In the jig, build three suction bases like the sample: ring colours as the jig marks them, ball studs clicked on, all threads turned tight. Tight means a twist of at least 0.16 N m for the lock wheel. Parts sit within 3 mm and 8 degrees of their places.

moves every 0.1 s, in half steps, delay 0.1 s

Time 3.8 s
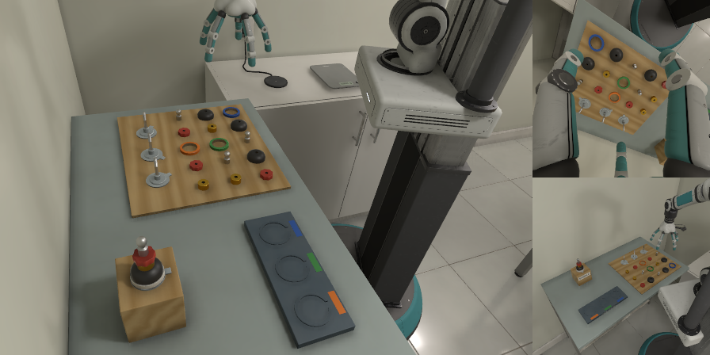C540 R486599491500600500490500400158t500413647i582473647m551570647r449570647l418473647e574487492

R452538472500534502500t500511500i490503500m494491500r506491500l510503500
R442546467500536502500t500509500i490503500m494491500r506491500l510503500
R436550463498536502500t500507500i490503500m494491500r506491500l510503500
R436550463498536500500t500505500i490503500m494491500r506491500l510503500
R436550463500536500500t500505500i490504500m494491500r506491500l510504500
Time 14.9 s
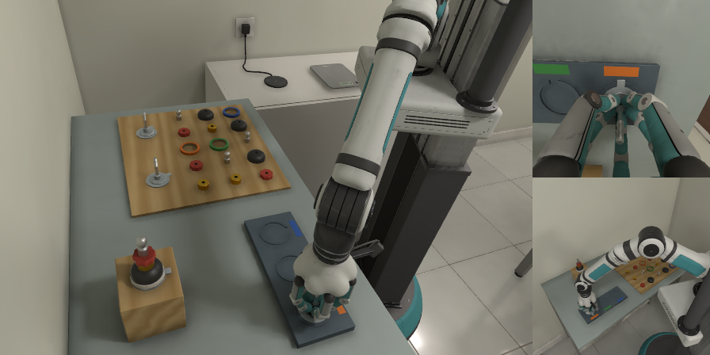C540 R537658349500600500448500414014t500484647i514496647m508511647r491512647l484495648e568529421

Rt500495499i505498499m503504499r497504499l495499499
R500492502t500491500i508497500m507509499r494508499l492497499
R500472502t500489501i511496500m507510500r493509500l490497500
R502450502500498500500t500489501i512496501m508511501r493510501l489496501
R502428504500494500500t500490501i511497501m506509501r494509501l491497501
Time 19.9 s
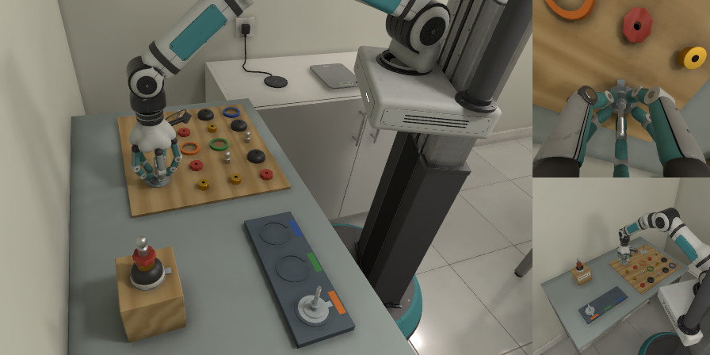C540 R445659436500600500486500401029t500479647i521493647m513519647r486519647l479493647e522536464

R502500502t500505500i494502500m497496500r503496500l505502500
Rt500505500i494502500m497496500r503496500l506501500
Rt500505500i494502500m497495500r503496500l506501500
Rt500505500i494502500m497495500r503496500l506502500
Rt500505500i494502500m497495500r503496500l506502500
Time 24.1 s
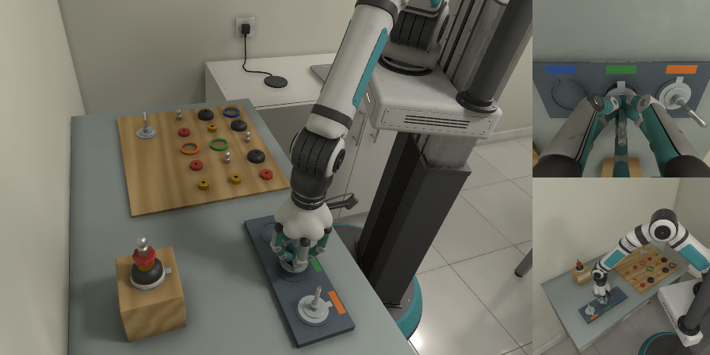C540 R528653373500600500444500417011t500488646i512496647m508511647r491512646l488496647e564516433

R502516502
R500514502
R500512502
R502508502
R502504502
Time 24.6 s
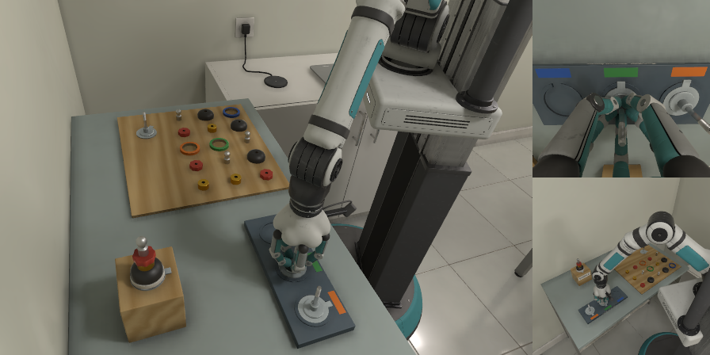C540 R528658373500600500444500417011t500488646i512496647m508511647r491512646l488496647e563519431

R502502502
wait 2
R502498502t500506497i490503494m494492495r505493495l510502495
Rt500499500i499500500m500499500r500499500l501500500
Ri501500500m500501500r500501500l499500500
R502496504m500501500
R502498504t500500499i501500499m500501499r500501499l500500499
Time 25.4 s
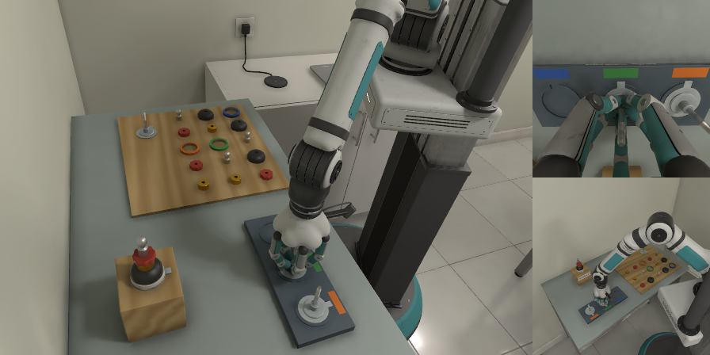C540 R528658373500600500444500417014t500486647i513496648m509513647r490513647l486496647e563519431

Rt500499499m501500499l499500499
Rt500495499i505498499m503503499r497504499l495498499
R502492502t500491500i510496499m505507499r494508499l491497499
R502472502500496500500t500489501i511496500m506509500r493509501l489496500
R502450502500492500500t500488501i512496500m507510500r493510501l489496500
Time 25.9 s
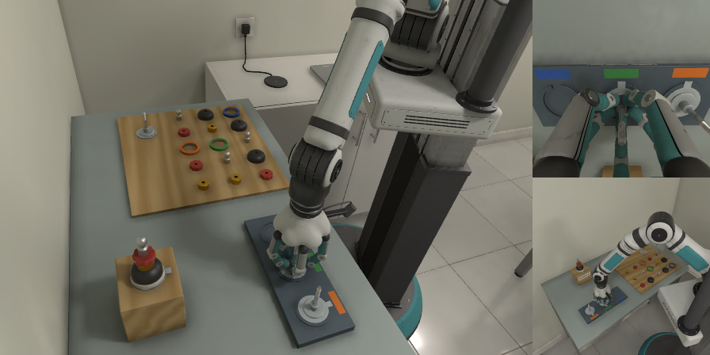C540 R528656373500600500445500416029t500478646i521493646m513518646r486519645l479493646e563517432

R500428502500488500500t500489501i510497501m506509501r494509501l490497501
R498416504500484500500r496505500
R486430518500482500500t500496500r499502500
R472452534500482500500m501501500
R453474556500484500500
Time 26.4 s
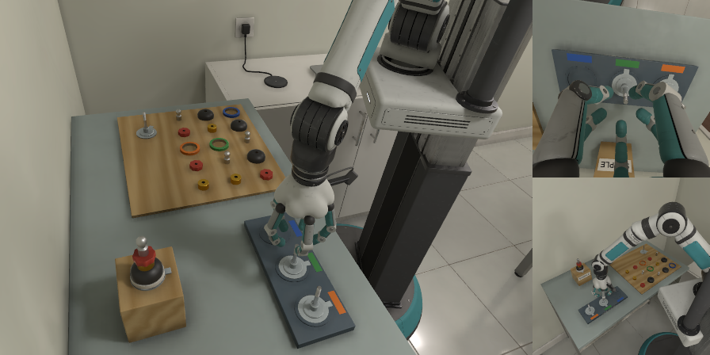C540 R525639376500600500458500409049t500468647i530490647m519526647r481527646l470490647e566508441

R435488573500484500500
R427498583502482500500
R427498585502482500500
R429500585500482500500
R429500585500484502500
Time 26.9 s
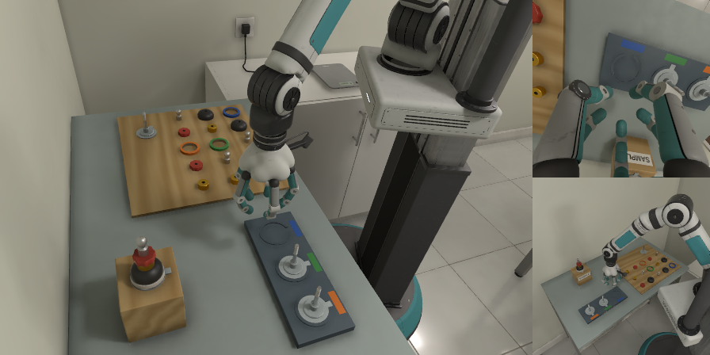C540 R506638397501600500473500404049t500468647i530490647m519526647r481526646l469490647e558505451

R427498585500484502500
R427498585500482500500
R429498585502482500500
R429498585502482502500
R429498583500482502500
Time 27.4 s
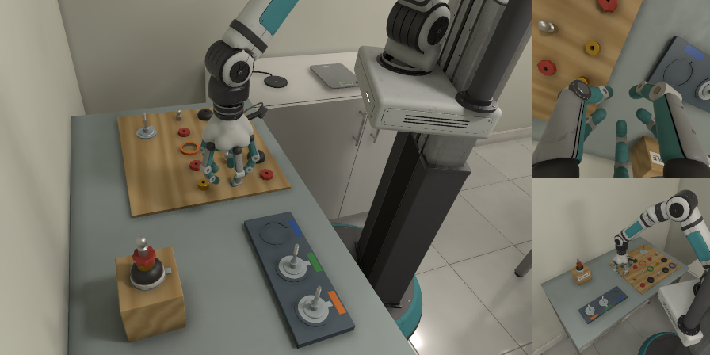C540 R486638420500600500489500401049t500468647i530490647m519526647r481526646l469490647e549506460

R429498583500484500500
R427498585500484502500
R427498585502482502500
R429500585502482502500
R429498583500484500500
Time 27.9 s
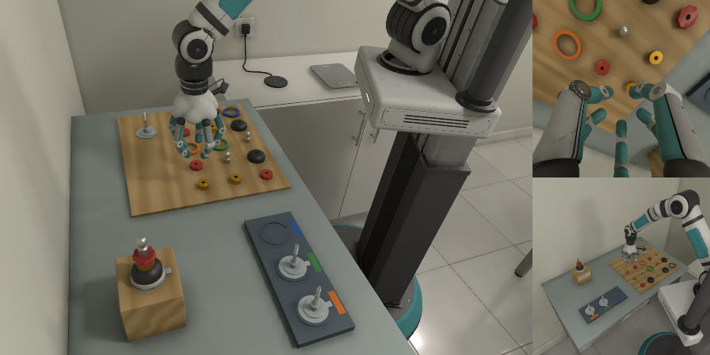C540 R466638442500600500506500400049t500468647i530490647m519526647r481526646l469490647e539510470

R429498583500484500500
R427498585500482502500
R429498585500482502500
R429498585500482502500
R429500583502484502500
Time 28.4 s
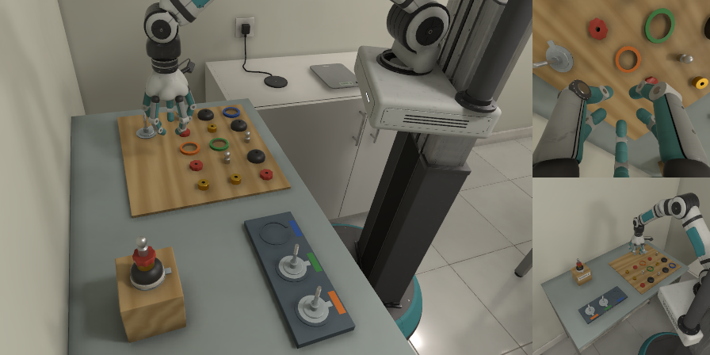C540 R446638464500600499522499402049t500468647i530490647m519526647r481526646l469490647e529518480

R429500583502484500500
R431498581500482500500
R435500577500482502500
R451504560500484502500
R466510542500484502500
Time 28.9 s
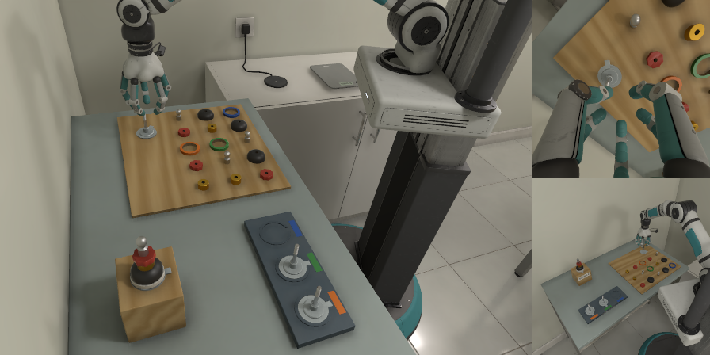C540 R428639484501600500537500407049t500468647i530490647m519526647r481526646l469490647e520532489

R482510524500486502500
R494510512500490500500
R500506504
hold
R502496500500500502500
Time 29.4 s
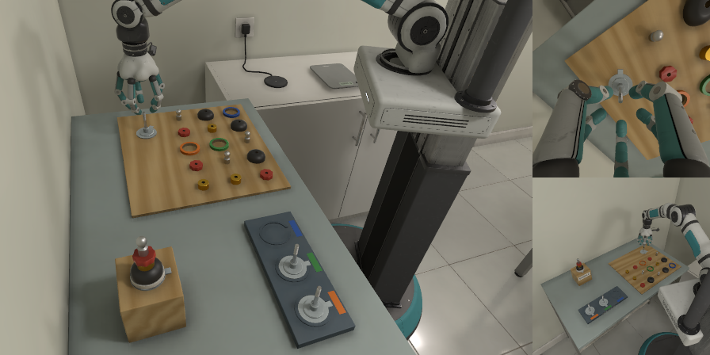C540 R425641487501600500544499410049t500468647i530490647m519526647r481526646l469490647e518536490

hold
hold
R502514502t500502500i498501500m499499500r500499500l502501500
R502532502500498500500t500505500i495502500m497496500r502496500l505502500
R502550502
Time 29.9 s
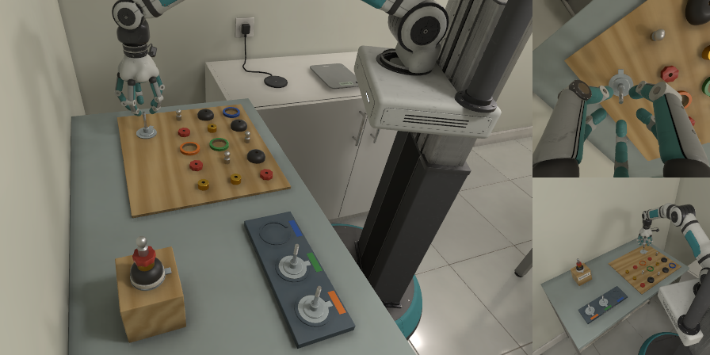C540 R425645487500600500545500411047t500469647i529491647m518525647r481526646l471491647e517537490

R500560502t500505500i494501500m497496500r503496500l506501500
R502558502t500505500i494501500m497496500r503496500l506501500
R504548502t500505500i494501500m497496500r503497500l506501500
R502532502t500505500i494502500m497496500r503496500l506502500
R502520502t500505500i494502500m497496500r503496500l506502500
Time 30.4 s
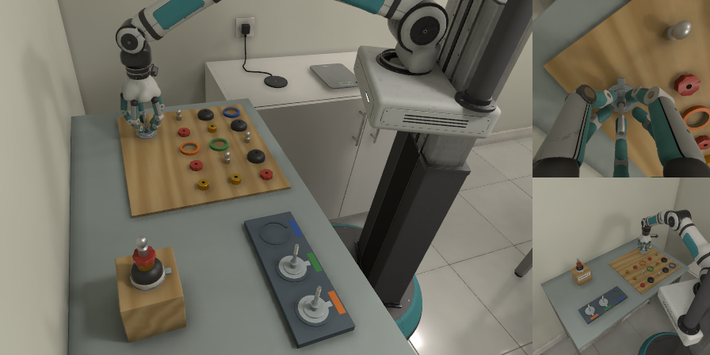C540 R425659487500600500545500411032t500477647i521493647m514519647r485520646l479493647e514546490

R502508502t500505500i494502499m497496500r503496500l506502499
Rt500505500i494502499m497496500r503496500l506502499
Rt500505500i494502500m497496500r503496500l506502500
Rt500505500m497496500r503496500
Rt500505500i495502500m497495500r503496500l505502500
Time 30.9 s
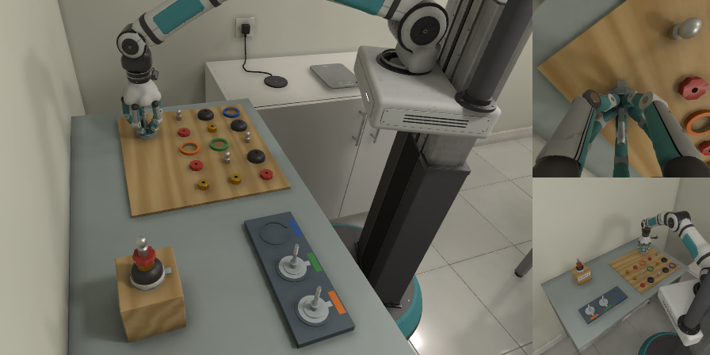C540 R425660487500600500545500411018t500485647i514495647m510514647r489515647l486495647e514546490

Rt500505500i499500499m497495500r503496500l500500499
Ri500500499m496495500r503496500l500500499
Rt500503498i494502497m497496497r502497498l506502497
Rt500507495i487504493m493491493r506492494l513504493
Rt500512492i481506489m489486488r510487489l519506489
Rt500514492i480507488m488484488r511485489l520507488
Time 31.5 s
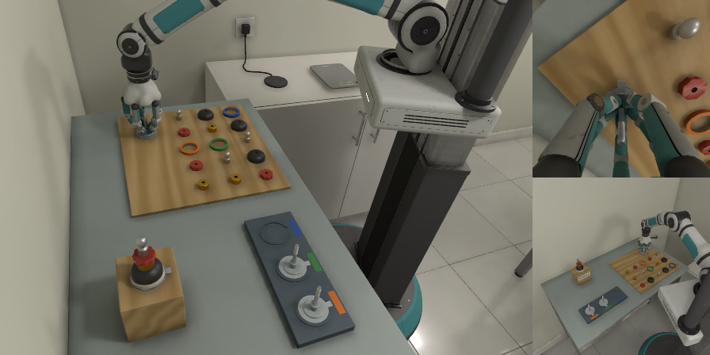C540 R425660487500600500545500411012t500487647i512496647m508511647r491512647l487496647e514547490

hold
R504490500500502500500i481506488
R506474496500506500500t500512493m489484488l519506488
R520464484500512500500r511485489
R540466468500518500500
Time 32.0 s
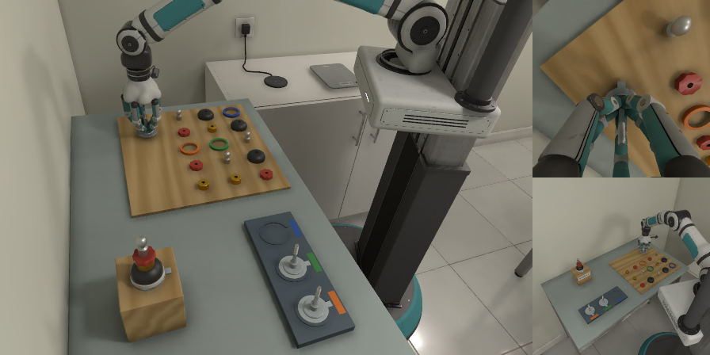C540 R427656486500600500541500409011t500488646i512496647m508511647r491512646l488496647e515542489

R557476447500520500500
R571484433500522500500
R579492427500522500500
R581494427500522500500
R579496427500522500500
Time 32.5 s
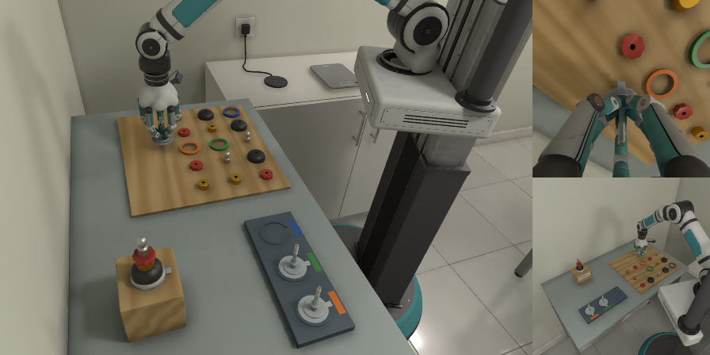C540 R445653468500600500522501402011t500488646i512496647m508511647r491512646l488496647e524526480

R579496427498522498500
R579494425498520498500
R579494425500520500500
R581494425500522500500
R581494427500522498500
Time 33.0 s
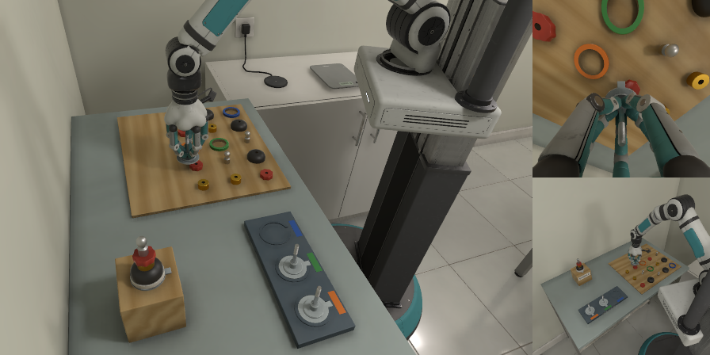C540 R466652448499600501502501400011t500488646i512496647m508511647r491512646l488496647e534516470

R579494427498522498500
R579496427498522500500m488484487l519505488
R579496427500522500500
R579494427500520500500
R579494427498520500500
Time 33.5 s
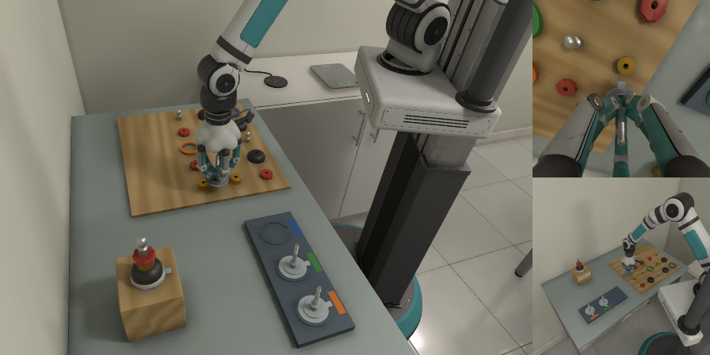C540 R487651427499600501481501402011t500488646i512496647m508511647r491512646l488496647e544510460

R579494425498522498500
R579494425500522498500
R579494427500522500500
R577496429498522500500
R575496431498522500500
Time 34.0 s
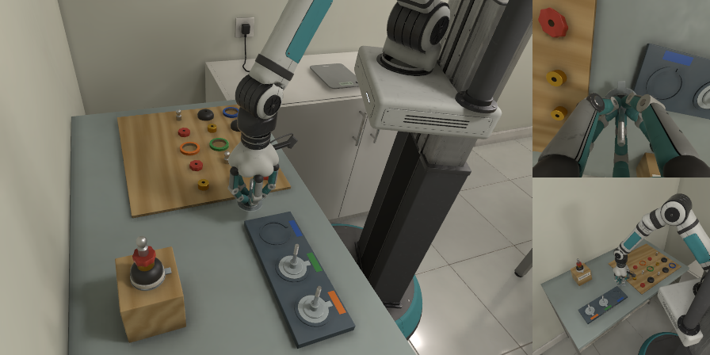C540 R508650407499600501462500408011t500488646i512496647m508511647r491512646l488496647e555507450

R563500441498522498500
R548506458498522498500
R530510476500518500500
R516510490500514500500
R506506496498510500500
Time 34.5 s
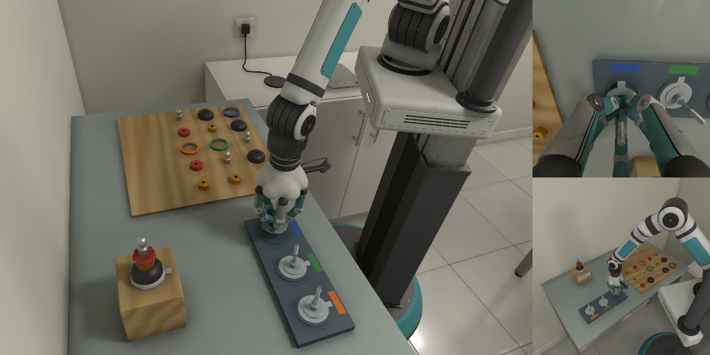C540 R519652396500600501446500416011t500488646i512496647m508511647r491512646l488496647e559509444

R502502500
hold
hold
hold
R502504502
R502512504500498500500
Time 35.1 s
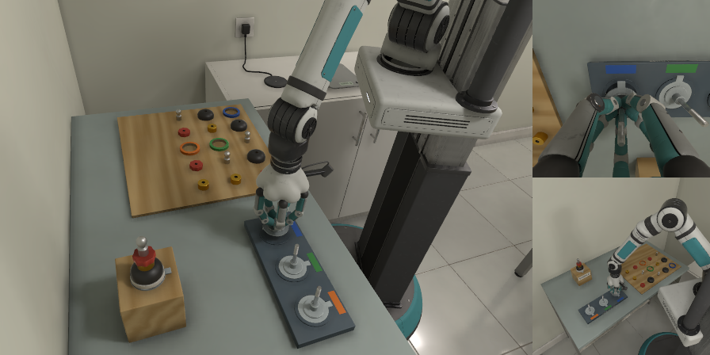C540 R519653396500600500444500417011t500488646i512496647m508511647r491512646l488496647e559509444

R502516502
R502516502500500500500
R502514502
R502512502i481505489r512486489l519505489
R502508502
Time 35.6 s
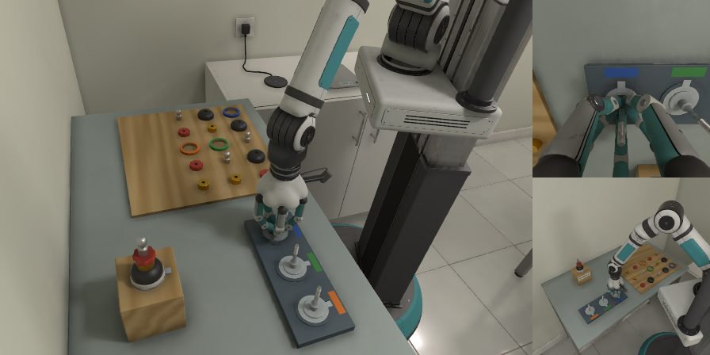C540 R519658396500600500445500417011t500488646i512496647m508511647r491512646l488496647e557512442

R500504502
hold
R502502502
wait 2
Rt500506497i490503495m494492495r506492495l510502495
R502500502t500499500i499500500m500499500r500499500l501500500
R502498502i501500500m500501500r500501500l499500500
Rm500501500r500501500
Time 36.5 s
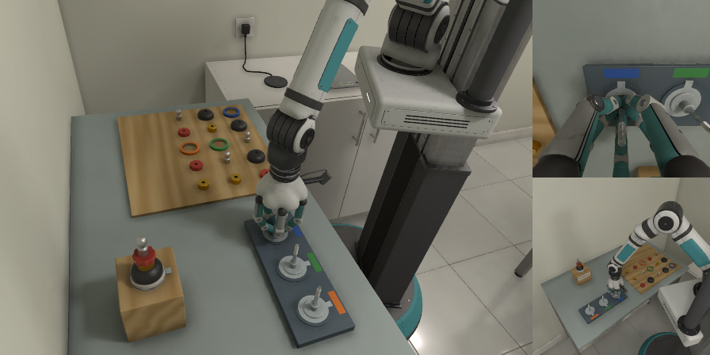C540 R519658396500600500445500417013t500487647i512496648m509512647r491512647l487496648e557512442

Rt500500499i501500499m500501499r500501499l499500499
R500500502t500499499m501501499
Rt500495499i505498499m503504499r497504499l495498499
R502494502t500490500i510497499m505507499r494508500l491497499
R502474502t500489501i513496499m506509500r493509500l489496500
R502450502t500488501i512496500m507509500r493510501l489496500
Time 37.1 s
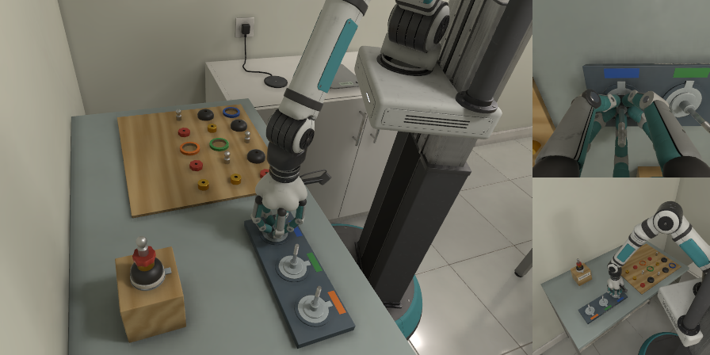C540 R519658396500600500445500417026t500480646i519494646m512517646r487518646l481494646e558511443

R502426502t500489501i511496501m507509501r493509501l489497501
R500416504t500489500i510497500m507509500r493510500l489497500
R494426512t500489500i511497500m507510500r493510500l489497500
R484446522t500489500i511497500m507510500r493510500l489496500
R468472544t500488500i512496500m507510500r493510500l488496500
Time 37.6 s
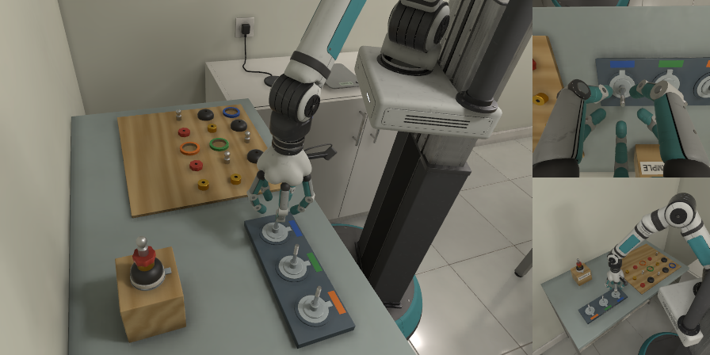C540 R518639398500600500445500417059t500463647i535489646m522530646r477531647l466489646e564501452

R451494564t500490500i510496500m506509500r494508500l489496500
R441508579m504505500
R437514583r499502500
R435514585
R435512585
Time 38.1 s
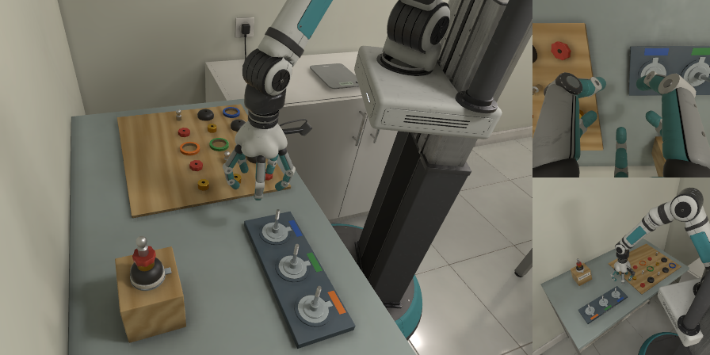C540 R503640416500600500445500417082t500451647i546485646m529539646r471540647l453485647e556501460

R435512585
R437514585
R437514585
R435514585
R435514585
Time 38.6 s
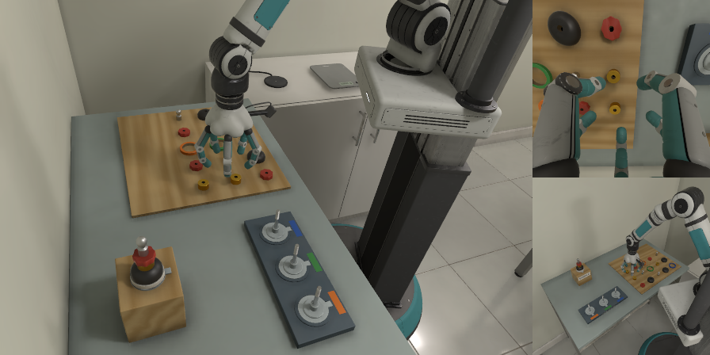C540 R485644438500600500445500417082t500451647i546485646m529539646r471540647l453485647e545505469

R437512585
R437512585
R437514585
R439516581
R445518573
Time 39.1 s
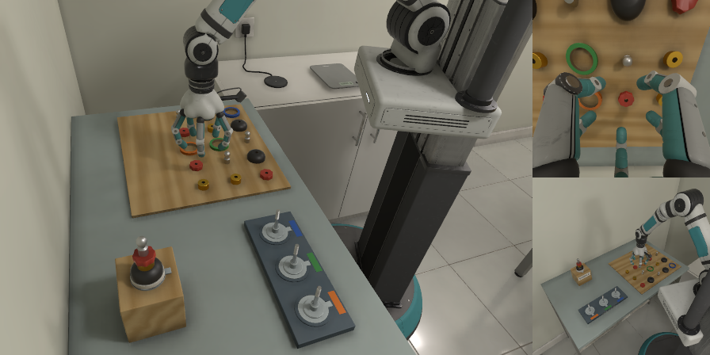C540 R468648461500600500445500417082t500451647i546485646m529539646r471540647l453485647e535512478

R461524554
R478526534
R490522516
R496514506
R502506502
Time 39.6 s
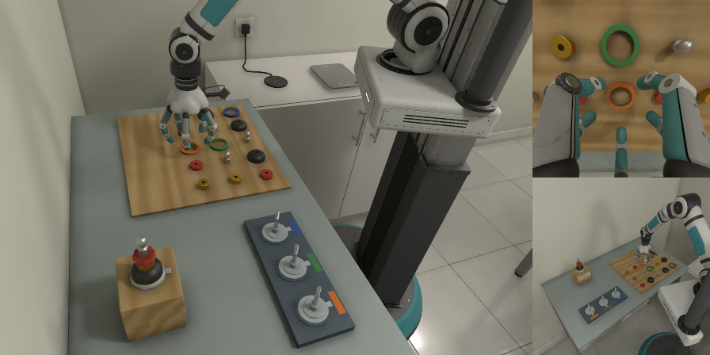C540 R459654471500600500445500417082t500451647i546485646m529539646r471540647l453485647e529518482

R504500502500498500500
hold
hold
R502512500t500502500i499501500m499499500r501498500l502501500
R502526500t500506500i496502500m497496500r503496500l505502500
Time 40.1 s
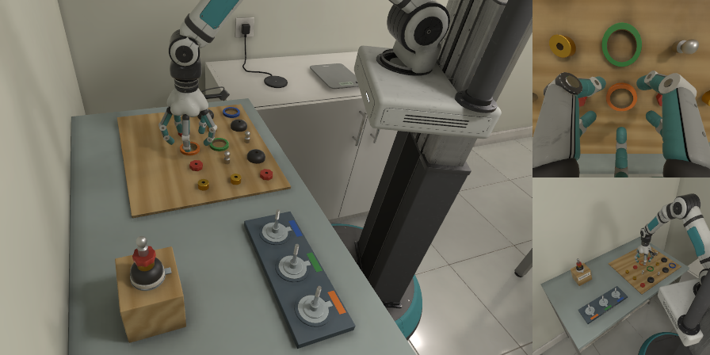C540 R459655471500600500445500416082t500451647i546485646m529539646r471540647l453485647e529519482

R502530502r503496500
R502524502t500506500i495501500m497496500r503496500l505502500
R502516502t500506500i495501500m497496500r503496500l505501500
R502508502t500506500i495501500m497496500r503496500l505501500
Rt500506500i496502500m497497500r503496500l505501500
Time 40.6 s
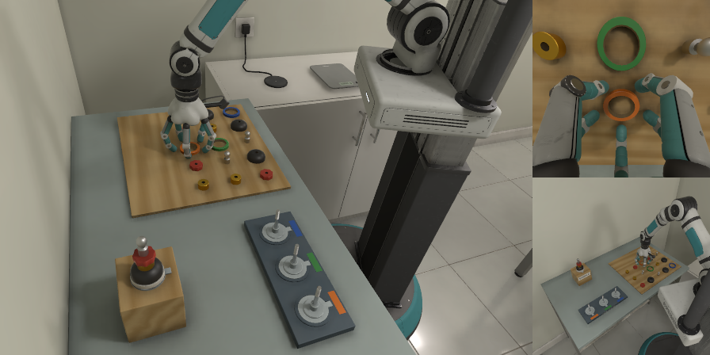C540 R459662471500600500445500416067t500460647i541486646m525534646r475535647l460487647e526522481

Rt500506500i496502500m497497500r503496500l505502500
Rt500506500i496502500m497497500r503495500l505502500
Rt500506500i496501500m497496500l505502500
Rt500506500i496501500r503495500l505502500
Rt500506500i496501500m497496500r503495500l505502500
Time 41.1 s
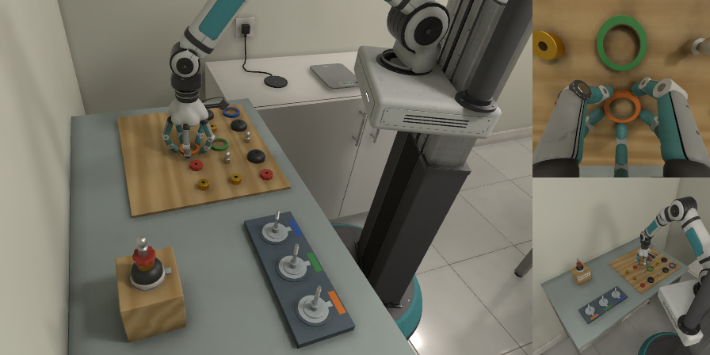C540 R459662471500600500445500416055t500468647i535489646m521530647r478531647l466489647e526522481

R502502502t500500499i496501500m501500500r501498499l505502500
R502506500t500500499i496501500r500499499l505502500
R502508500t500504499i499500500m499498499r502497499l501500499
R502510502t500508498i495502498m495494498r504494498l505502498
Rt500511496i490503496m492490496r507490496l510503496
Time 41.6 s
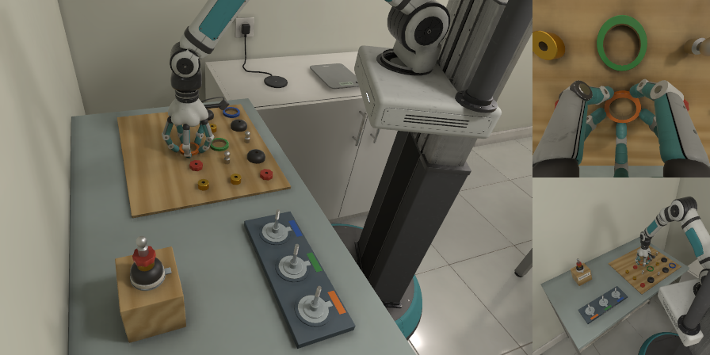C540 R459662471500600500445500416054t500469647i532489647m522530647r478530647l469490647e526523481

Rt500512495i488504495m491488495r509487495l512504495
Rt500512496
Rr508489496
R504506500
R504490500
R504470500
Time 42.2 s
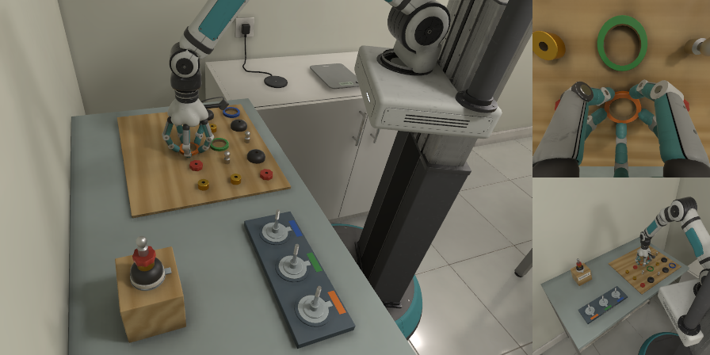C540 R459662471500600500445501416051t500471647i531490646m521529646r479529646l470490646e526523481

R502442500
R506424496
R520434478
R532454454
R545472432
